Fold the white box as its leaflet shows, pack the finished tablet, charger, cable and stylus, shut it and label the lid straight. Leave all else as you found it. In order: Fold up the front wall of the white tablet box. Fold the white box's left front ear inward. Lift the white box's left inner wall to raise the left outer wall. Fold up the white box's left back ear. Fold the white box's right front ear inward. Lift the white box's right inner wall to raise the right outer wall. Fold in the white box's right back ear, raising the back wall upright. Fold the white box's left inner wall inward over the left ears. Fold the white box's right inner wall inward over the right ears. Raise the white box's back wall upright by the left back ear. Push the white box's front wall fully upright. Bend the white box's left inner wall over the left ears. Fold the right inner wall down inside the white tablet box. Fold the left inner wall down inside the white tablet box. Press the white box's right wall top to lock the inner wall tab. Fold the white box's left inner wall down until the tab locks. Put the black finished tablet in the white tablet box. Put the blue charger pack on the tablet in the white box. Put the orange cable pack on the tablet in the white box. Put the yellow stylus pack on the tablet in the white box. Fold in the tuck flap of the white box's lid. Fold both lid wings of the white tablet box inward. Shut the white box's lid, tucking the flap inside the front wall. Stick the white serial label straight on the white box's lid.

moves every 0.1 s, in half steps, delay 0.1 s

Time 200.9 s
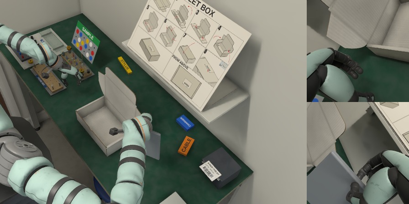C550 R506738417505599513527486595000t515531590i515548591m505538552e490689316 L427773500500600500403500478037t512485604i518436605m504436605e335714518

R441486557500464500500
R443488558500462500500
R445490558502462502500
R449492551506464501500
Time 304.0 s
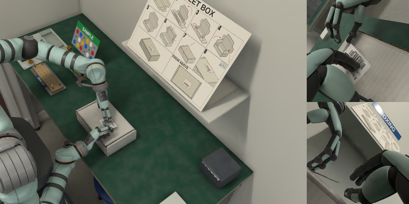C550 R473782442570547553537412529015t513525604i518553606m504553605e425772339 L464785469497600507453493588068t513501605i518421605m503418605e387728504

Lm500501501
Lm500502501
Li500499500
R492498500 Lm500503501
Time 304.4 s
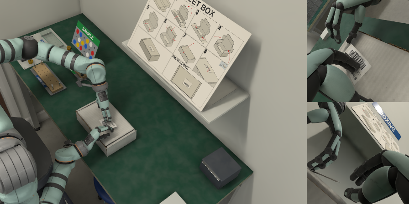C550 R473782442571547553537412528015t513525604i518553606m504553605e425772339 L464785469497600506453493588068t513501605i518421605m503418605e387728504

R477498501
R471498510 Lm500503501
R475498523 Lm500504501
R487498526
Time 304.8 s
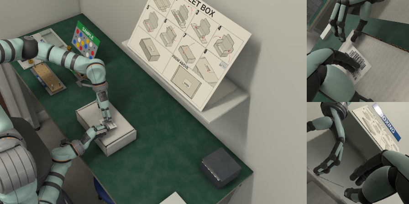C550 R468782444571547553537412528015t513525604i518553606m504553605e423773340 L464785469497600506453493588068t513501605i518421605m503418605e387728504

R499498516 Lm500505501
R507498507
R510498502
R510498500 Lm500506500
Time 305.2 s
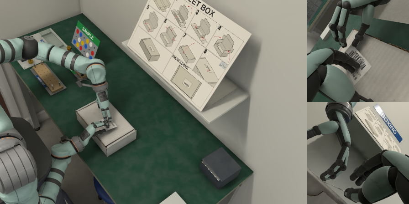C550 R468782447571547553537412528015t513525604i518553606m504553605e423773344 L464785469497600506453493588068t513501605i518421605m503419605e387728504

R508498500
R504498499 Lm501506501
Lm501506501
hold
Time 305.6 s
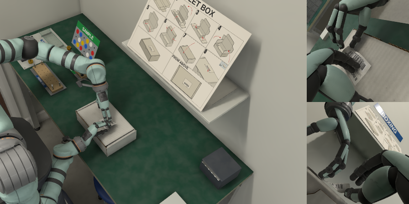C550 R470782447570547553537412528015t513525604i518553606m504553605e424773344 L464785469497600506453493588068t513501605i518421605m503420605e387728504

hold
L493506503504492503500m501506501
L489506502504486503500
L489506504502484502500
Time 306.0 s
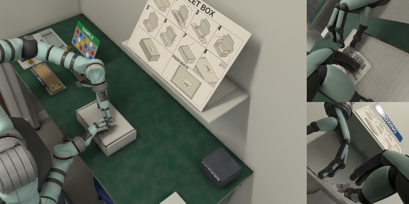C550 R470782447570547553537412528015t513525604i518553606m504553605e424773344 L464785469497600507450493586068t513501605i518421605m503419605e387728504

L489506504502484502500m501508501
L491506502504490503500
L493506503
R500498500 Lm500509500
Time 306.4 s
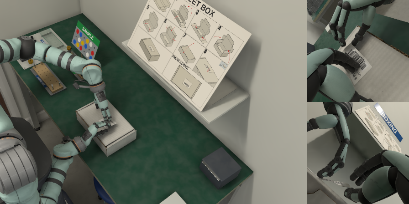C550 R470782447571547553537412528015t513525604i518553606m504553605e424773344 L463785469497600506442493581068t513501605i518421605m504419605e384729505

Lm500510500
hold
L493506505502496502500m500510500
L491506506502492502500
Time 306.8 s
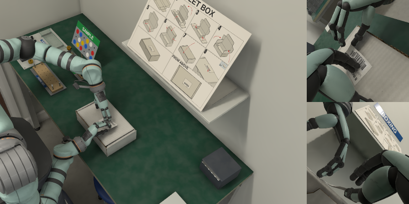C550 R470782447570547553537412528015t513525604i518553606m504553605e424773344 L463785469496600506442493581068t513501605i518421605m504420605e384729506

L489506506504492503500
L491506502504492503500m500504501
Li500504501m500501501
Lm500500501
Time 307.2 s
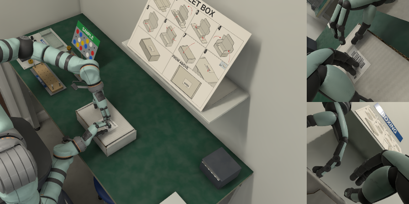C550 R470782447571547553537412528015t513525604i518553606m504553605e424773344 L461785469496600506437493578066t513501605i518418605m504427605e382730506

L495506503i500505501m500499501
Lm500498501
Li500506501m500497501
L498506502504506503500m500496501
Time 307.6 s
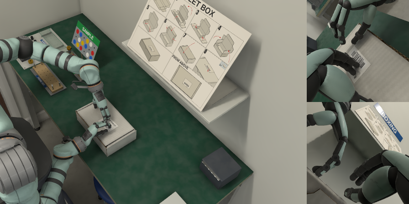C550 R470782447571547553537412528015t513525604i518553606m504553605e424773344 L461785470496600506437493578066t513501605i518419605m504426605e381730506

L502506502502512502500i500506501m500495501
L502506502502514502500i501506501m500495501
L502506502504512503500i501507501m499493501
L500506502504508503500m499492501
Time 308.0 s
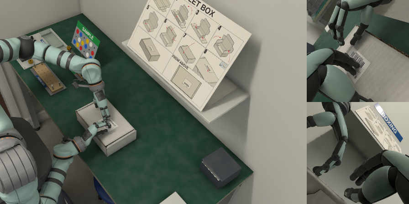C550 R470782447571547553537412528015t513525604i518553606m504553605e424773344 L462785470497600506444493582065t513501605i518420605m504426605e383729506

Lm499491501
Li500506500
Lm499490500
R501498494 L498506500i500504500
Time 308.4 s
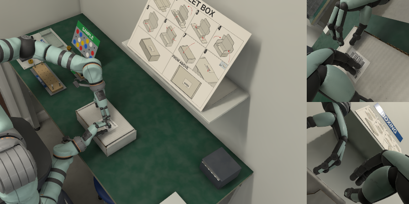C550 R470782447571547553537412528015t513525604i518553606m504553605e424773344 L462785470497600506446493584064t513501605i518423606m503424605e384729506

R506496473 L495500497502494502500i500502500m499490500
R510498451 L491494496502490502500i500501500m500491500
R511500445 L487492501i500498500m500493500
R510504451 L486494507i500496500m501498500
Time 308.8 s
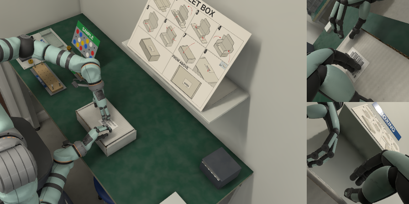C550 R471782441570547553537412529015t513525604i518553606m504553605e424772338 L461785470496600506442492581068t513501605i518426605m503415605e382729507

R506508471 L488502508i500496500m500505500
R502512490 L495510503m500506500
L503508495m500506500
R500502500 L511506488m500507501
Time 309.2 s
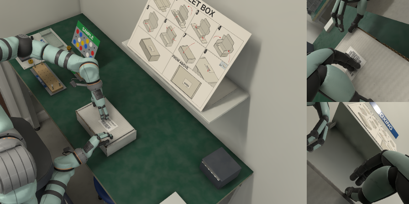C550 R473784435571547553537412528012t513528604i518553606m504553605e425771332 L459785471496600506442492581069t513501605i518422606m503416605e381729507

L518506481m501506501
Rt500497501 L523506476i500495499
Rt500496501 L524506472
Rt500495501 L524506472i499494499m500498500
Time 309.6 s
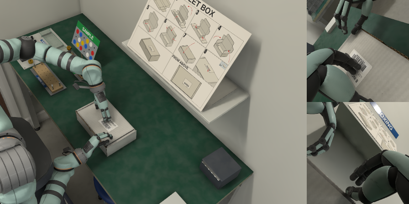C550 R472784435571547553537412529012t512529604i518553606m504553605e425771332 L463785468496600506442493581063t513501605i518425606m504425605e384729505

L522506472i499494499m500496500
Rt500494501 L522506474m499494500
L519506475i500495500m499493501
Rt500493501 L517506479m499493501
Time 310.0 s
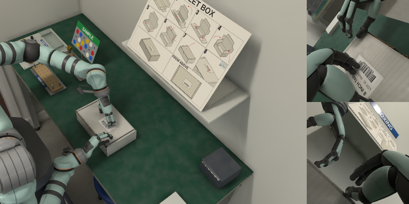C550 R472784435571547553537412529012t513528604i518553606m504553605e425771332 L468785462496600506442493581065t513501605i517421605m504425605e390730501

L511506484m500493501
Rt500493501 L508506491m500492501
Rt500492501 Li500499500
Lm499491501
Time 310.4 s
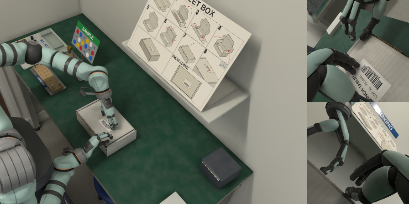C550 R472784435571547553537412529012t513528604i518553606m504553605e425771332 L470785460496600506442493581067t513501605i518418605m504425605e392730499

L501506496504500503500i500502500m499490500
Rt500491502 Li500503500m499489500
Lm499488500
L498504498
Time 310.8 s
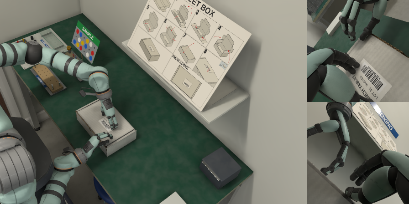C550 R473784435571547553537412529013t513527604i518553606m504553605e425771332 L471785460496600507442492581067t513501605i518419605m504423604e393730499

L494496501i500502500m499489501
Rt500490501 L485490505i500502500
L465488519m500498501
L450492537m501506500
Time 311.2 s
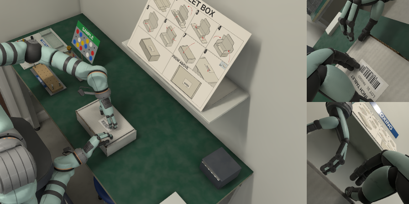C550 R473784435570547553537412528013t513528604i518553606m504553605e425771332 L469785460495600507442492581071t513501605i517421605m503413605e392729500

Rt499489502 L444498544m501508500
L449502539
L470508525m500503500
L491512506
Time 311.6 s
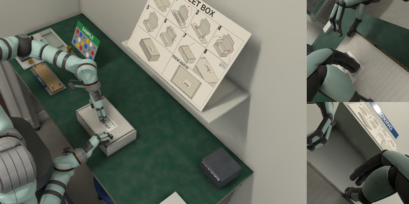C550 R473784435571547553537412528013t513527604i518553606m504553605e425771332 L457785469496600507442491581067t513501605i517421605m504420605e380729508

L506508491
L514506482m500502500
Rt499488501 L522506474i500498501
L529506467i500496500m500498501
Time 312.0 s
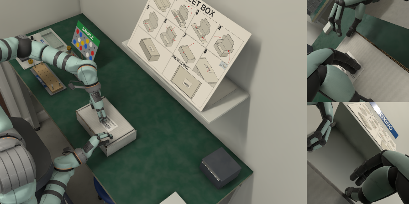C550 R472784435571547553537412528013t513527604i518553606m504553605e425771332 L459785467496600507442492581064t513501605i517425605m504423605e380729507

L532506466i500493500m500498501
R500502500t500488502 L532506466i500492499m500499500
L529508467i500491499m500498500
L524506470m500497500
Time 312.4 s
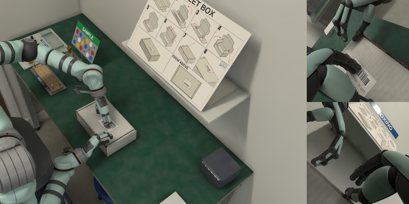C550 R472784435571547553537412528014t512527604i518553606m504553605e425771333 L465785461496600506442492581064t513501605i518424606m504423605e387730503

L515498487i500492499m500497500
L507490507i500493498
L496490540i500499500
Rt500487501 L483492564i500503500
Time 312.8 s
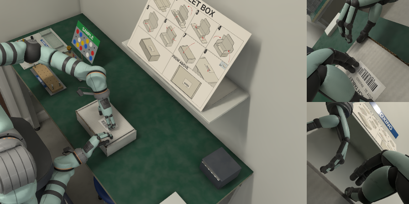C550 R473784435571547553537412528013t513527604i518553606m504553605e425771332 L468784459495600507442491581069t513501605i518417605m504420605e391730501

L470498567i500504501m500501500
L466502554i500504500
Rt499487502 L477508532
L492510509i500501500
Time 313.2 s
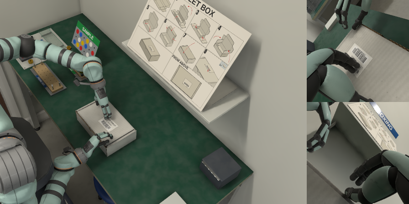C550 R473784435571547553537412528014t513526604i518553606m504553605e425771332 L463784473495600507442491581068t513501605i518420605m504420605e384728506

Rt500487502 L506508491
L514506480
L524506474i500497500
L529506467i500494500
